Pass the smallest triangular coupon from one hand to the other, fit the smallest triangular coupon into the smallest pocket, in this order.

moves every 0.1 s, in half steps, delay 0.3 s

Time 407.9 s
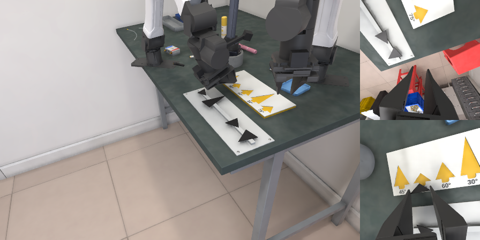C537 R538600431540590519540501408039 L553583374498599489599501483027

hold
hold
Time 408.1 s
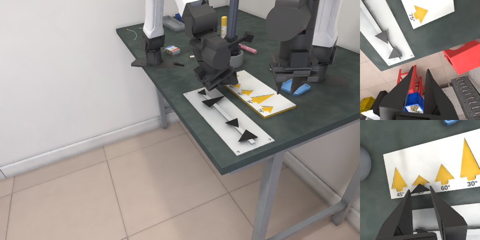C537 R540602432541590515539497408039 L553583374498599489599501483027

hold
R502494503498502497496
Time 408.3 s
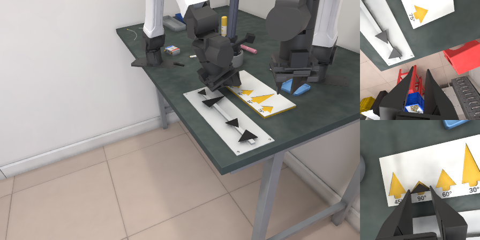C537 R542603432544589510538492408039 L553583374498599489599501483027

R504496505498502497509
R505508506502500499500
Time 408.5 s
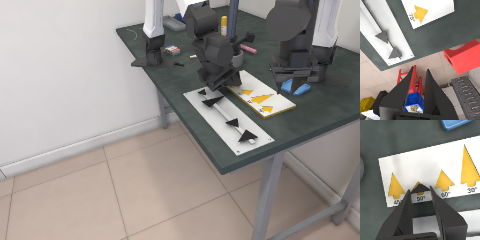C537 R542603432544589509538491408039 L553583374498599489599501483027

R503516508503500500509
R503520508503500500509
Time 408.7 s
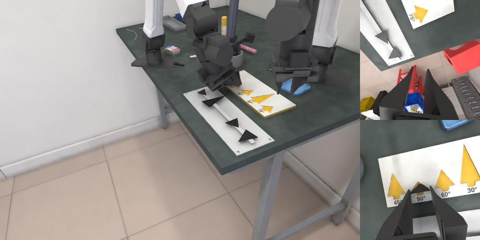C537 R543603432545589509538490408039 L553583374498599489599501483027

R503518508503500500509
R502516509504500502509
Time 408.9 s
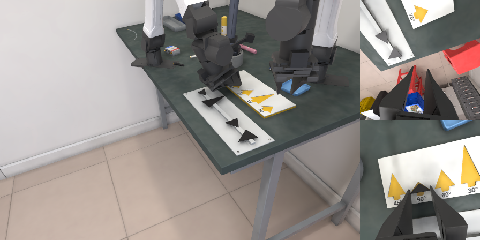C537 R543604433545589509538490408039 L553583374498599489599501483027

R502516509504500502509
R501514507504500502509
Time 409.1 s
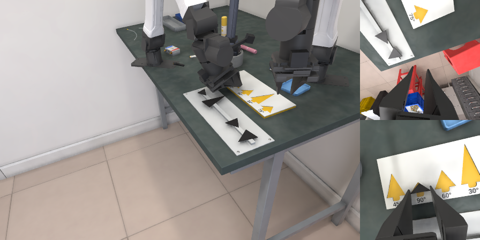C537 R543604433545589508537490408039 L553583374498599489599501483027

R501514507504500502509
R501514507504500502509
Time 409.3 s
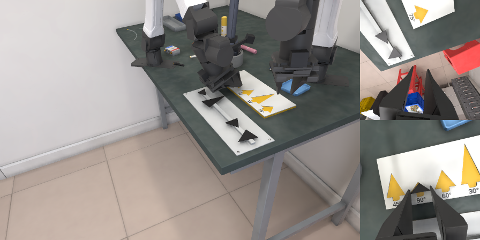C537 R543605433545589508537490408039 L553583374498599489599501483027

R501514507504500502509
R501514507504500502509
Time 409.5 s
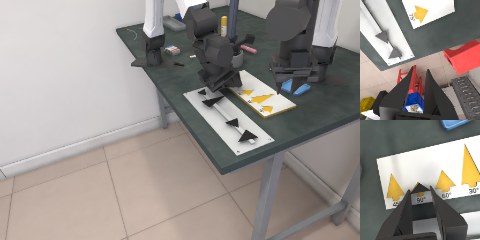C537 R543605433545589508537490408039 L553583374498599489599501483027

R501514507504500502509
R501514507504500502509
R502514509504500502509
R503514513504500502509
R505514516504500502509
R502512516504498502509
R502510512501498502509
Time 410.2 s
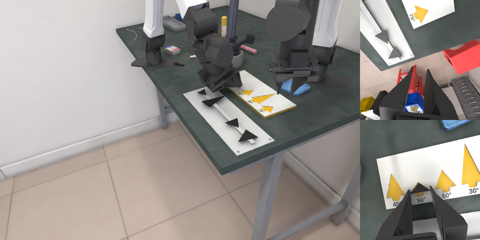C537 R543605433545589508537490408039 L553583374498599489599501483027

hold
hold
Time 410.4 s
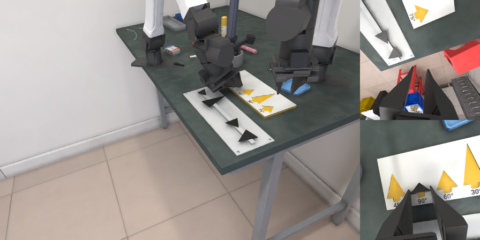C537 R544605434545589509537490408039 L553583374498599489599501483027

hold
hold
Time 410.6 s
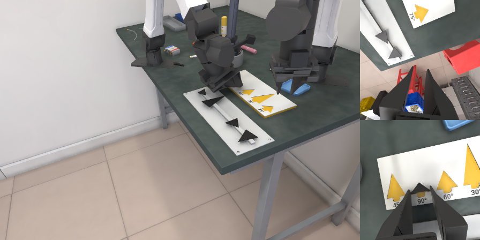C537 R544605434545589509537490408039 L553583374498599489599501483027

R502496503500500500500
R505484496498500497500
R505482496
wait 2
R508484497495500497500
hold
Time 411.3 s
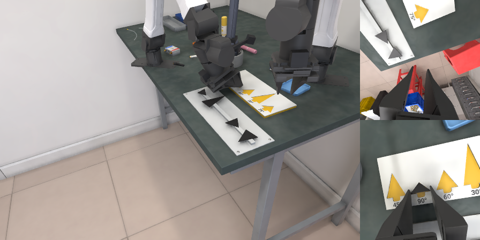C537 R544605434545589509537490408039 L553583374498599489599501483027

hold
R503490498498500497510
R503490498499500498506
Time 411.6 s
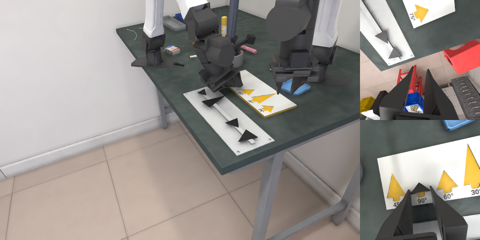C537 R544605434545589508537490408039 L553583374498599489599501483027

hold
R504490499
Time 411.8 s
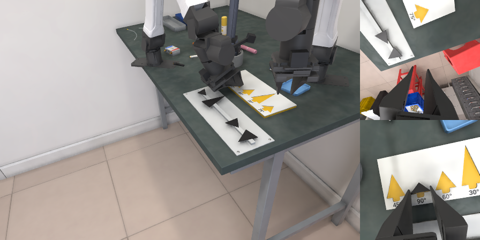C537 R544604433546589508537489408039 L553583374498599489599501483027

hold
hold
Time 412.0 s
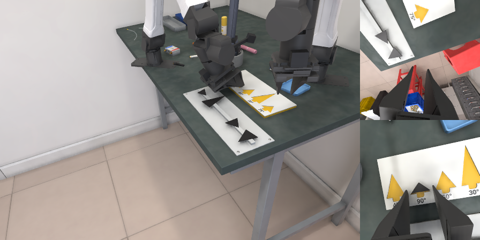C537 R544604433546589508537489408045 L553583374498599489599501483027

R502498499498492501500
R500502500499482506500
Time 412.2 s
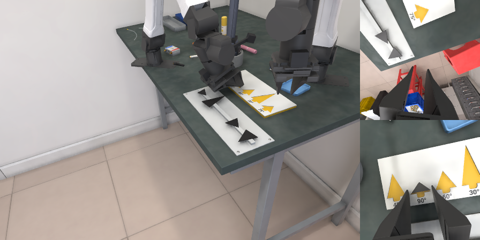C537 R544604434546589508537489408045 L553583374498599489599501483027

R504504502497472510500
R505506503496466511500
R501508504496462511500
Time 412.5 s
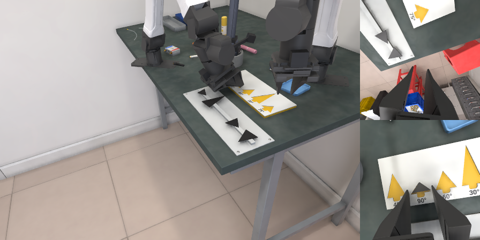C537 R544604434545589508538489408045 L553583374498599489599501483027

R498508504496462511500
R498506501497462510500
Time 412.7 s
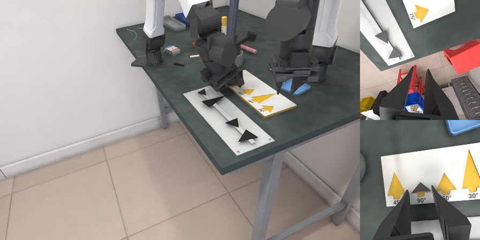C537 R544604434543590512546489412045 L553583374498599489599501483027

R500504500497460510500
R500506503497460510500
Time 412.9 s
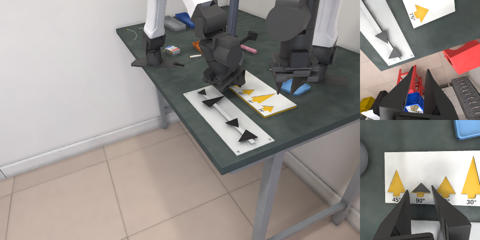C537 R545604434538591515557490419045 L553583374498599489599501483027

R498506504496462508500
R495506504497462510500
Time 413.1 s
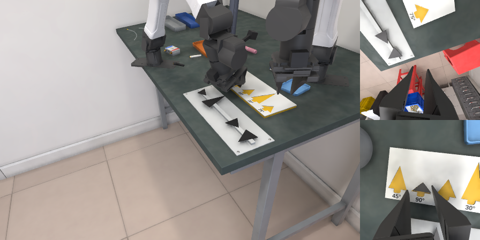C537 R544604435534592519567491426045 L553583374498599489599501483027

R494504502499462508500
R494506502501468507500
